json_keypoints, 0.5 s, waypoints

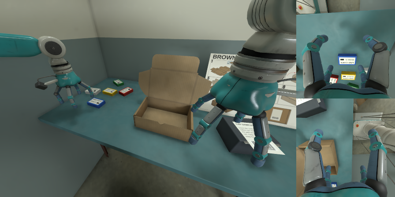R 351 -66 959, 0 1 -100, -69 72 0, 126, tips 0 -73 123, 73 0 123, 0 72 123, -72 0 123. L 398 477 880, 0 -1 -100, -69 72 -1, 108, tips 0 60 123, 61 0 123, 0 -61 123, -61 0 124. Base. Head 21 35. Camera 158 31 1142, 77 29 -57, 35 -94 0
{"right": {"points": [351.1, -66.4, 1079.0, 401.8, -118.3, 958.8, 300.6, -12.9, 959.3], "thumb": [0.0, -72.7, 123.1], "index": [72.7, 0.0, 123.3], "middle": [0.0, 72.2, 123.5], "ring": [-72.4, 0.0, 123.4]}, "left": {"points": [398.1, 477.9, 1000.2, 353.8, 522.7, 879.8, 442.1, 430.6, 880.7], "thumb": [0.0, 60.3, 123.2], "index": [60.8, 0.0, 123.3], "middle": [0.0, -60.8, 123.2], "ring": [-60.6, 0.0, 123.6]}, "base": [0.0, 0.0, 0.000], "head": [0.361, 0.603]}

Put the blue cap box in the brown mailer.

{"right": {"points": [352.7, -66.4, 1078.5, 403.2, -118.3, 958.1, 301.9, -13.0, 958.9], "thumb": [0.0, -72.6, 123.2], "index": [73.7, 0.0, 123.3], "middle": [0.0, 71.7, 123.8], "ring": [-71.9, 0.0, 123.6]}, "left": {"points": [398.8, 477.8, 1000.0, 354.5, 522.5, 879.6, 442.5, 430.6, 880.4], "thumb": [0.0, 60.4, 123.1], "index": [60.0, 0.0, 123.1], "middle": [0.0, -60.8, 122.8], "ring": [-61.3, 0.0, 123.3]}, "base": [82.2, 0.0, 0.002], "head": [0.360, 0.604]}
